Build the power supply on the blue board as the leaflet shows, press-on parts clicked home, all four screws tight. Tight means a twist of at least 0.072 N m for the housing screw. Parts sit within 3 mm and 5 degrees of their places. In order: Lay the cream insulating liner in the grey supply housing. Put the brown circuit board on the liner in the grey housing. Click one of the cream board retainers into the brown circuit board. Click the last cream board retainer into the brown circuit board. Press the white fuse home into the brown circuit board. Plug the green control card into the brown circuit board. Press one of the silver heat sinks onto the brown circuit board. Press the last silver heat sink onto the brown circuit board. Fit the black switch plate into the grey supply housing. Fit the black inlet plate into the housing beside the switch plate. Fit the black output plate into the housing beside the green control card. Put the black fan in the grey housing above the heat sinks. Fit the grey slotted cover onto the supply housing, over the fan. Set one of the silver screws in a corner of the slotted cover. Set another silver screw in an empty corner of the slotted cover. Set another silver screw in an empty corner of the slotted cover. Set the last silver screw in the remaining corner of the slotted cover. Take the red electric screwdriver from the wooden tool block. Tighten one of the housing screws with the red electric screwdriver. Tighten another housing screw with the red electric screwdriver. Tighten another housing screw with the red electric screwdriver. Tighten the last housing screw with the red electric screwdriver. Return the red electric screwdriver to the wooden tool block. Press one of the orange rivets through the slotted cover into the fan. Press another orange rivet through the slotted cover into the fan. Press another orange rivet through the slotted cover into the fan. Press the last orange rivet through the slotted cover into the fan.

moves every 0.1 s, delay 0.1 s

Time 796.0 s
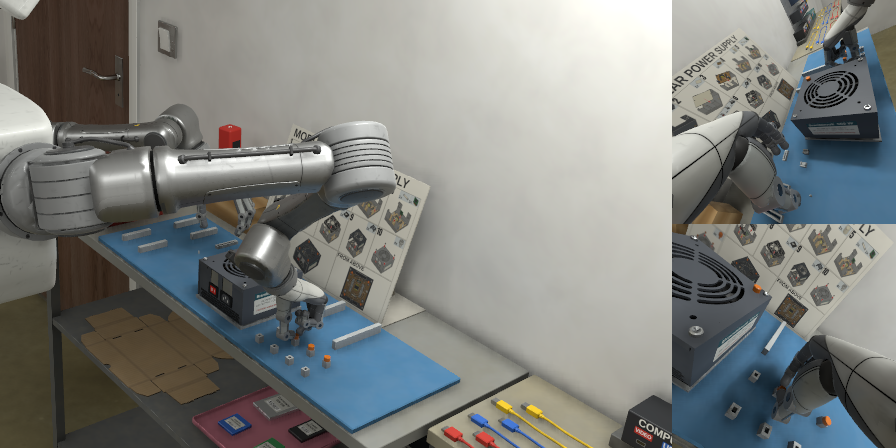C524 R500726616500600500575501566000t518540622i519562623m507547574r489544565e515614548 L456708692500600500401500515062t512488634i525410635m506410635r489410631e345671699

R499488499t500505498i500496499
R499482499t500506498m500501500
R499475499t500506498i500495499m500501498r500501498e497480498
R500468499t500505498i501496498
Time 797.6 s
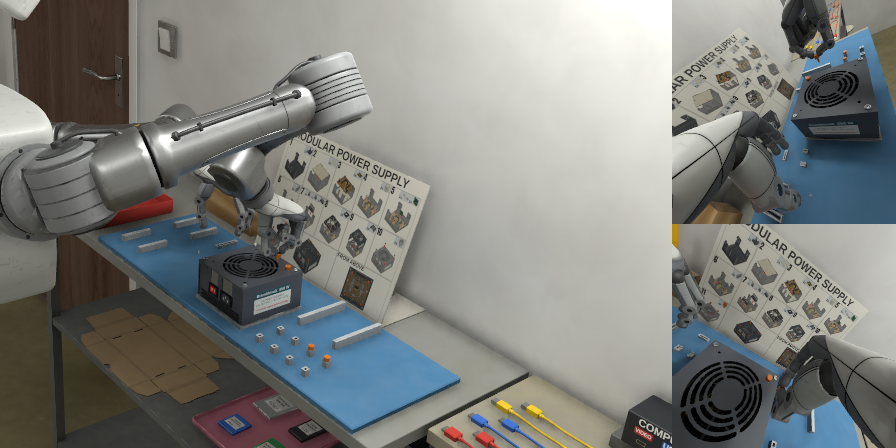C524 R487697646502600502582497557000t518541622i519561624m507548568r489547560e503596570 L456708692500600500401500515062t512488634i525410635m506410635r489410631e345671700

R476500546503505499500t500511496
R479502541503504499500t500511496m500500499
R485508530502503500500t500511496
R492517515502502500500t500511495
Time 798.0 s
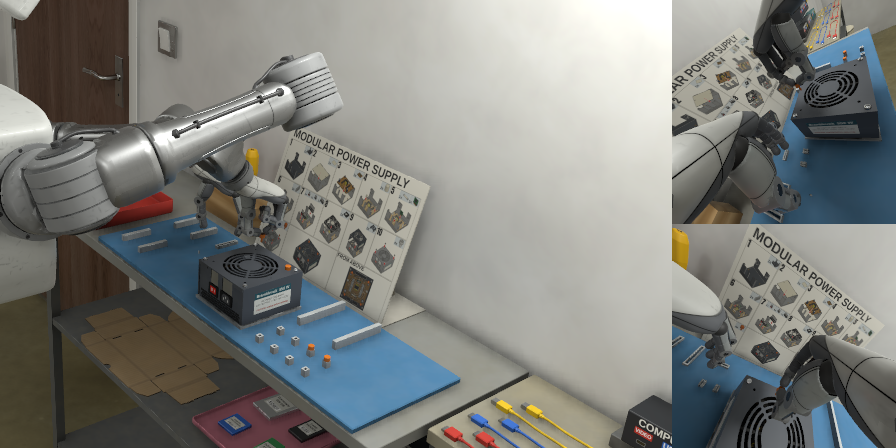C524 R478698666503600505586495550000t518541623i519561624m507548568r489547560e492601588 L456708692500600500401500515062t512488634i525410635m506410635r489410631e345671700

R498519503t500511495
Rt500511495
R501502498t500507497i501493496
Rt499504498i500496498
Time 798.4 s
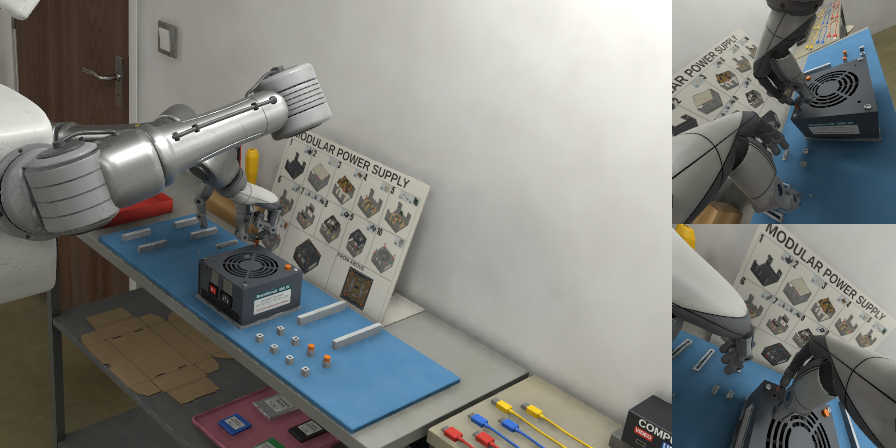C524 R476704671503600506587494549000t518541622i519561624m507548567r489547560e490607593 L456708692500600500401500515062t512488634i525410635m506410635r489410631e345671700

Rt499505498m500500501
Rt500505498r500500501
Rt500505498m500500502
Rt499505498r500499501
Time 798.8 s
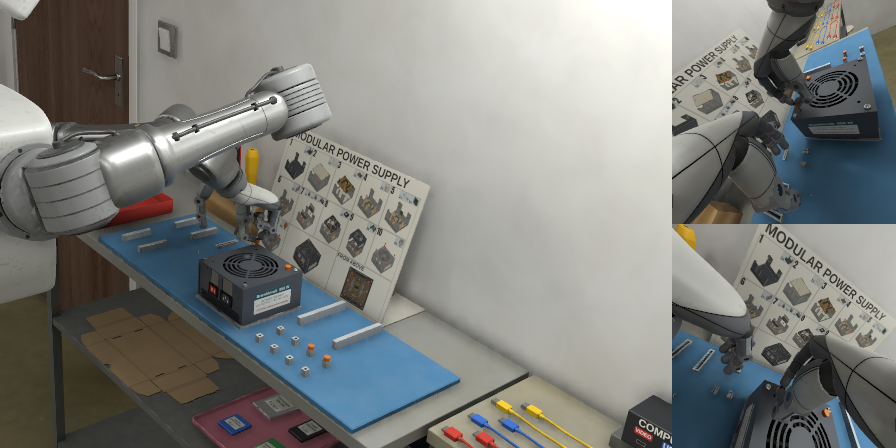C524 R476704671503600506587494549000t518540622i519561624m507548568r489547561e490607593 L456708692500600500401500515062t512488634i525410635m506410635r489410631e345671699

Rt499505498
R500499497t499505498
Rt499505498
Rt499505498
Rt499505498
Rt499505498
Rt499505498
R501500499t499505498
R501502499t499505498
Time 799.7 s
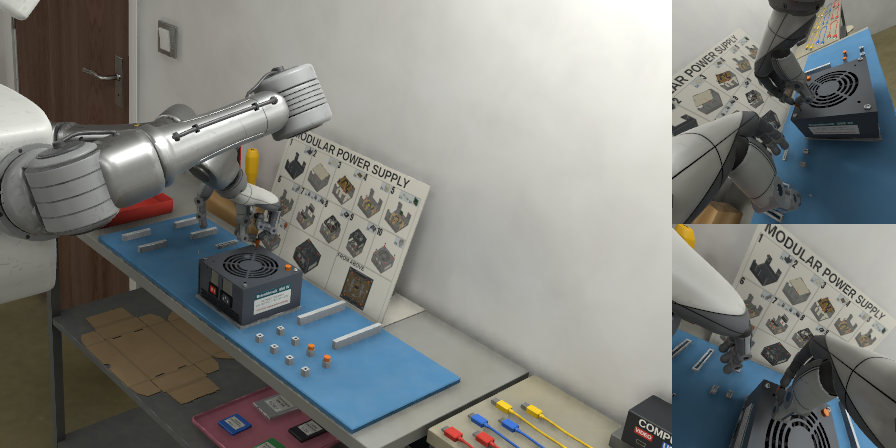C524 R476704670503600506587494549000t518540622i519561624m507548569r489546562e490607592 L456708692500600500401500515062t512488634i525410635m506410635r489410631e345671700

R501503499t499505498
R500503499t499505498
R500503499t499505498
R500504499t499505498i501495498
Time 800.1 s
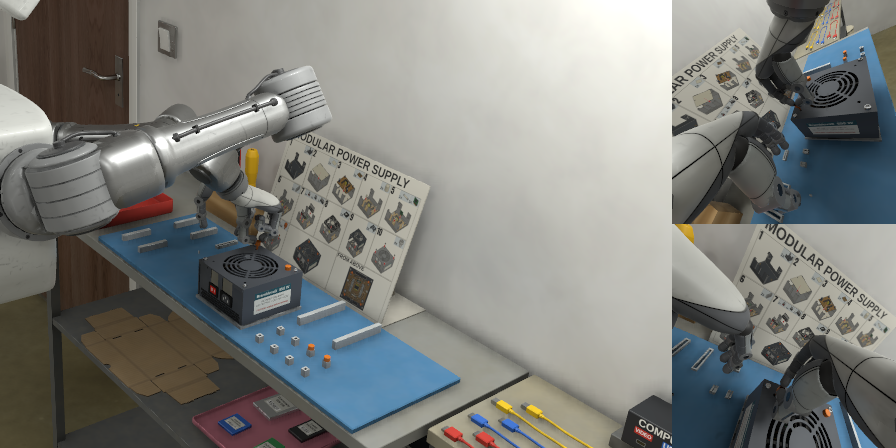C524 R477705671503600506587494549000t518541622i519562624m507548569r489546562e490608593 L456708692500600500401500515062t512488634i525410635m506410635r489410631e345671700

R500504499t499506498i501494497m500500499
Rt499508498i501493497r500501499
Rt499509497i501492497
Rt500510496i502491496
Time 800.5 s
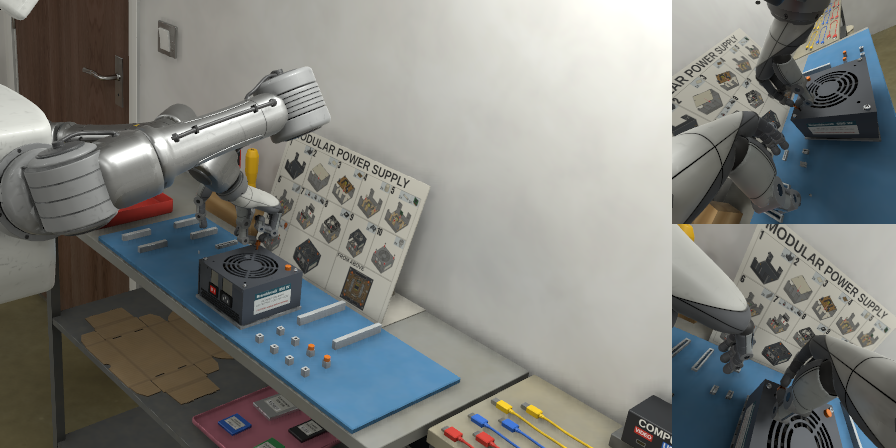C524 R477705671503600507587494549000t518540622i519561623m507548569r489546561e490608593 L456708692500600500401500515062t512488634i525410635m506410635r489410631e345671699

Rt500511496i502490496
R500500498t500511496
R499498498t499511496m500501499
R499497499t499511496
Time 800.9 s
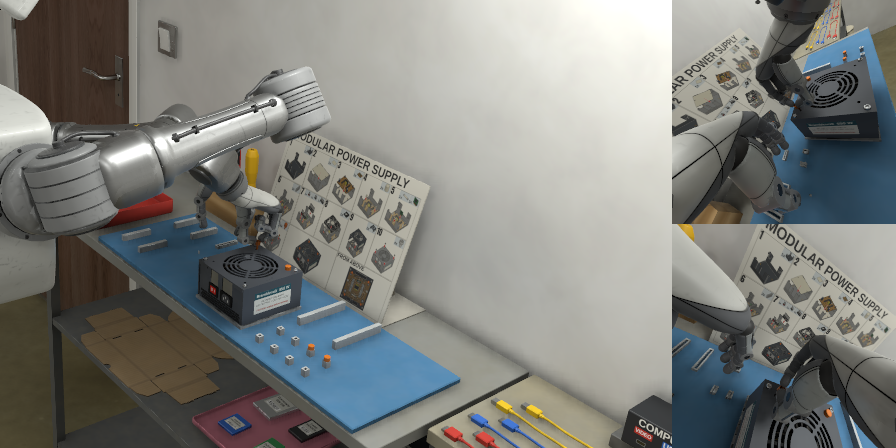C524 R477705671503600506587494549000t518540622i519561623m507548568r489547561e490608593 L456708692500600500401500515062t512488634i525410635m506410635r489410631e345671699

R498497499t499512495
Rt499509496i501494497r500500499
Rt499506498i500497499
Rt499506498m500499501r500499500
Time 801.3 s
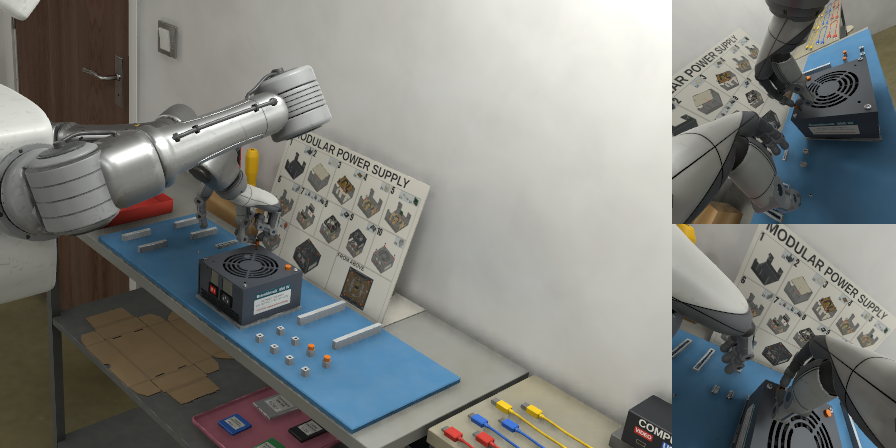C524 R476705671503600506587494549000t518540623i520561624m507549568r489547561e490608593 L456708692500600500401500515062t512488634i525410635m506410635r489410631e345671700

Rt499505498r500499501
Rt499505498i501496498
Rt499505498m500500501r500500501
Rt499505498
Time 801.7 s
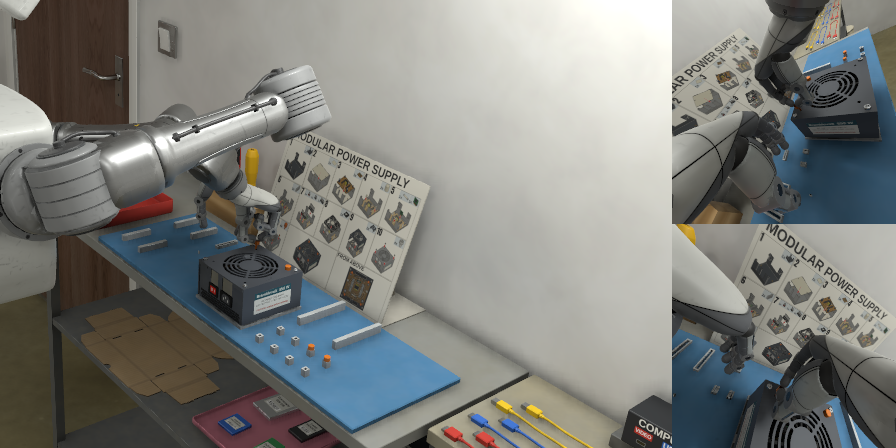C524 R476705671503600506587494549000t518541622i519561624m507548568r489546561e490608593 L456708692500600500401500515062t512488634i525410635m506410635r489410631e345671700

R500500498t499505498
R500501499t499505498
R500502499t499505498
R500502499t499505498
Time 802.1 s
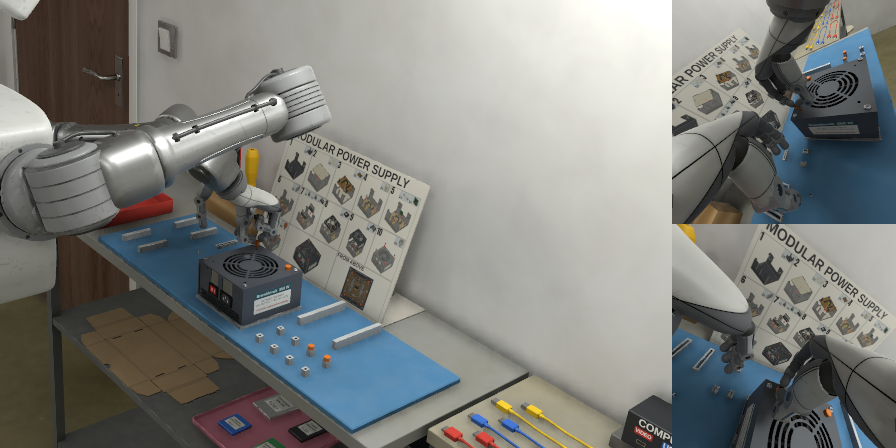C524 R476705671503600506587494549000t518541622i519562624m507548569r489546561e490608593 L456708692500600500401500515062t512488634i525410635m506410635r489410631e345671700

R500501498t499505498
Rt499505498
Rt498505498
Rt498504498
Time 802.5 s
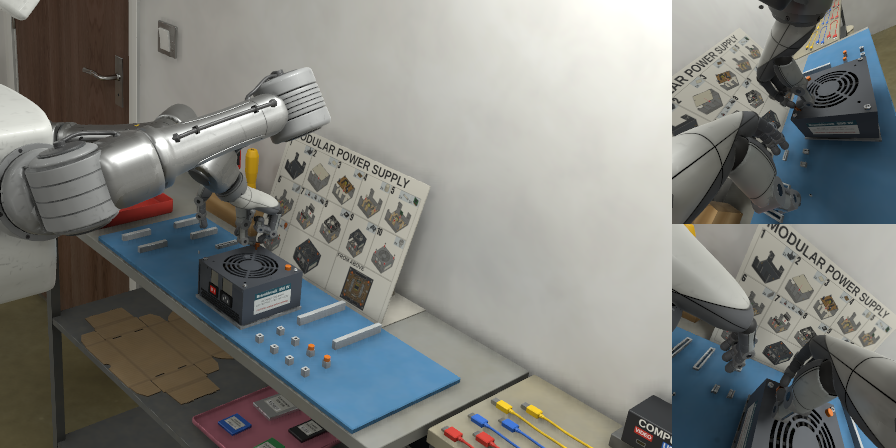C524 R476706671503600506587494549000t518541622i519562624m507548569r489546561e490608593 L456708692500600500401500515062t512488634i525410635m506410635r489410631e345671700

Rt499506497i501494497
R500502499t499509496i501491495
R500504499t499510496i501490495
R499506498t499510496m500500499r500501499
R499505498t499511496
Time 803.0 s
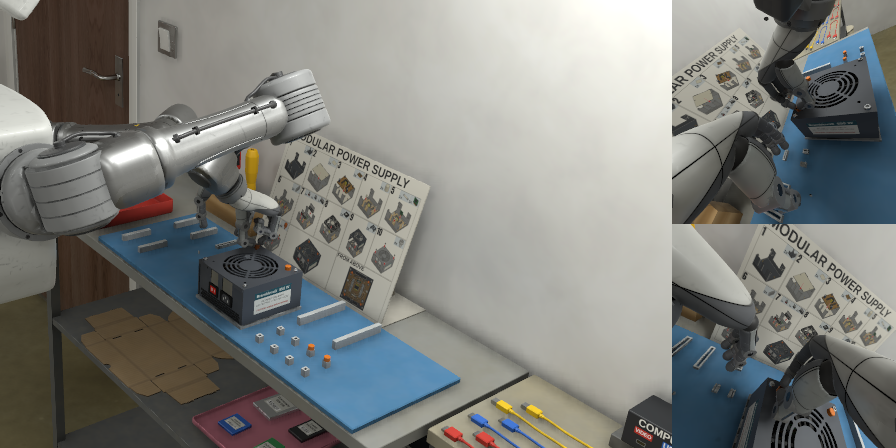C524 R476707671503600506587494549000t518540622i519561624m507548569r489546561e490609593 L456708692500600500401500515062t512488634i525410635m506410635r489410631e345671700

R500507498t499513495i502488494
R500509498t500516494i503486493
R500511499t500518493i503484492
R500513499t500520491i503482490
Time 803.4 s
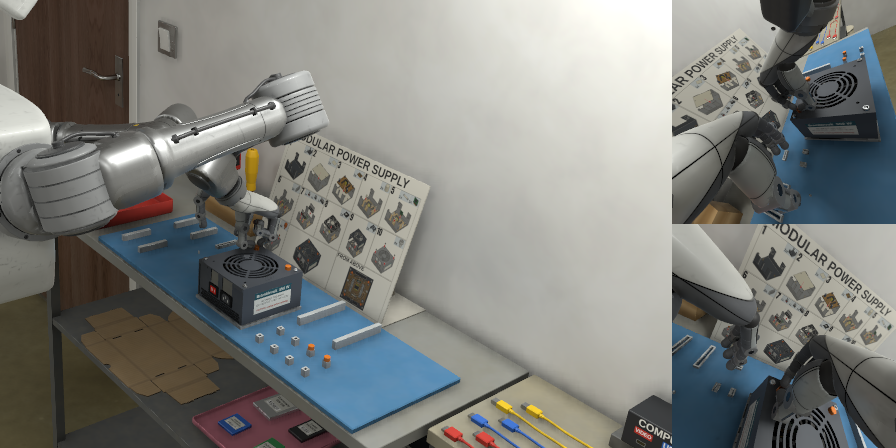C524 R476708671504600507587493548000t518540622i520561623m507548568r489547560e489610594 L455707692500600500401500515062t512488634i525410635m506410635r489410631e345671699

Rt502522491i502480488
Rt503522491i501479487
Rt502522491
Rt503523491
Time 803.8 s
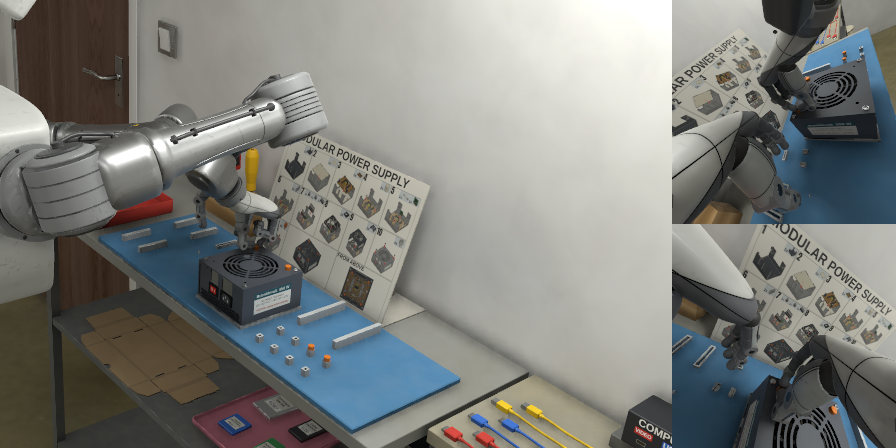C524 R476708671504600507587493549000t518540621i520561623m507548568r489547560e489611594 L456708692500600500401500515062t512488634i525410635m506410635r489410631e345671699

R500510498t502523491
R500505498t502523491
R500499498t502523491
R500499498t502523491
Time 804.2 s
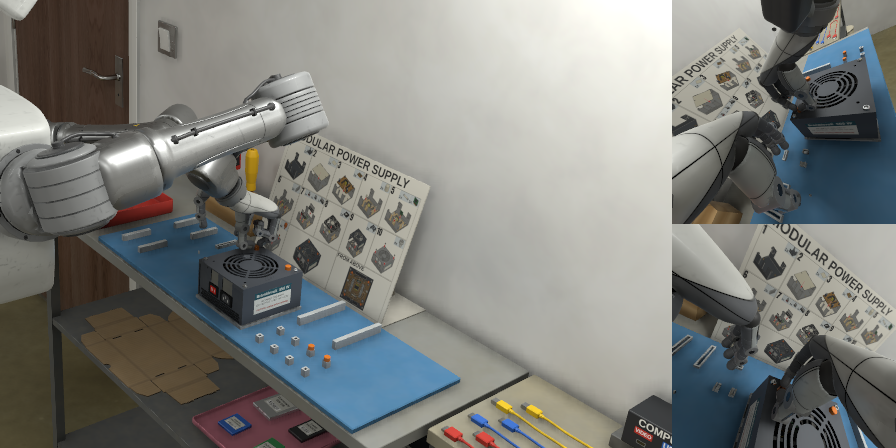C524 R476708671503600507587494549000t518540621i519561623m507548568r489547560e489610594 L456708692500600500401500515062t512488634i525410635m506410635r489410631e345671699

R500499498t503523490
Rt503523490
Rt503523490
Rt501516494i503485492
R500500499t500505498i501495497
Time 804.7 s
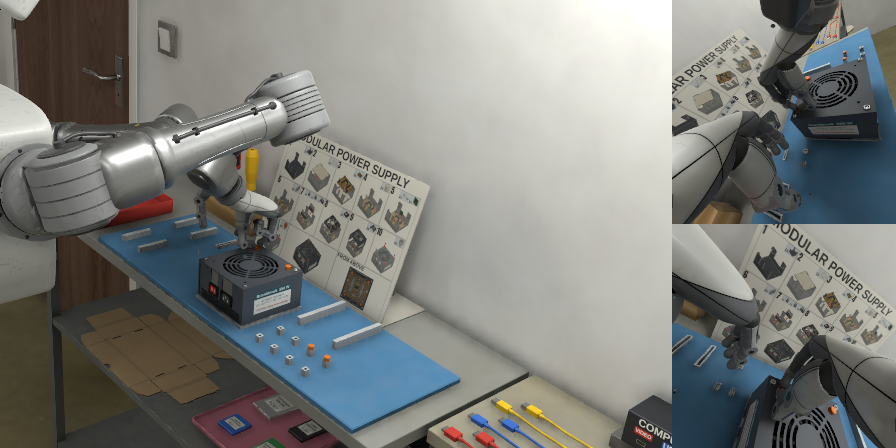C524 R476708671503600506587494549000t518541622i519561624m507548568r489547560e490610594 L456708692500600500401500515062t512488634i525410635m506410635r489410631e345671700

Rt500499500i500500499
Ri500501500
Rt500499500
Rt500498500i500502501
Rt499496500i499504500
Rt499493500i499508500m500499503r500499503
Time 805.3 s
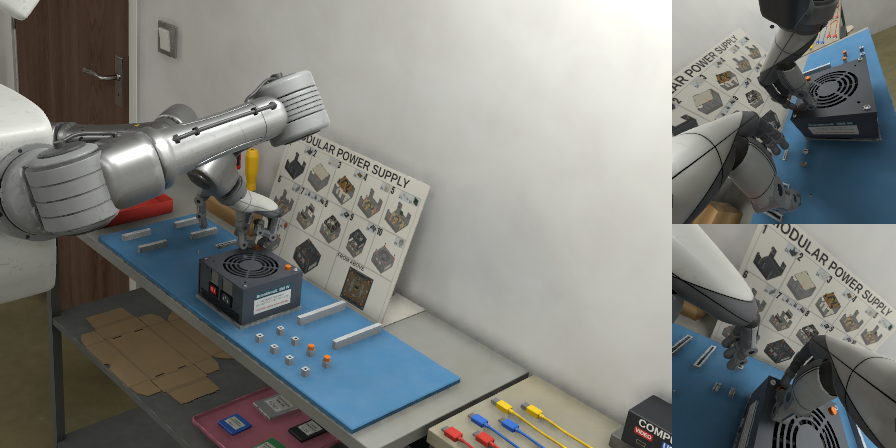C524 R476708671503600506587494549000t518539622i519562624m507548568r489547560e489610594 L456708692500600500401500515062t512488634i525410635m506410635r489410631e345671700

Rt499495500m500499507r500499506
Ri500503500m500498508r500499506
R500498498m500500507r500499506
R500493498m500500505r500498504
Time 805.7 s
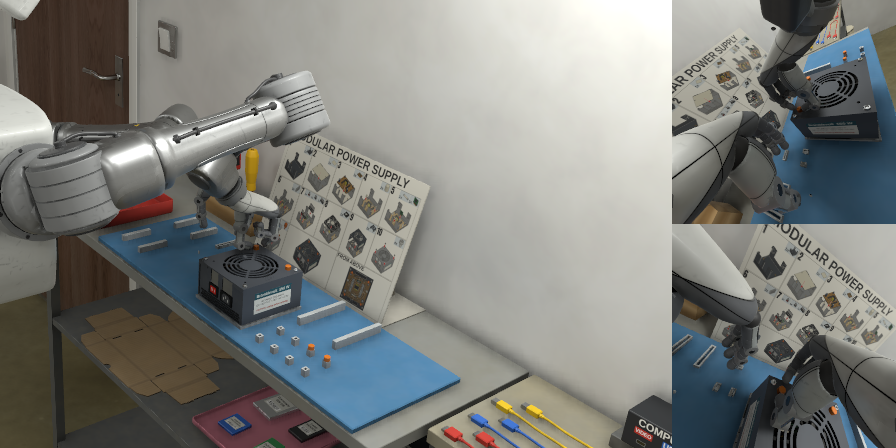C524 R476708671503600506587494549009t517533622i518570624m507547574r489546566e489610594 L456708692500600500401500515062t512488634i525410635m506410635r489410631e345671700

R500488499i500499500r500498504
R500482499m500500502
R500480498
R500486498
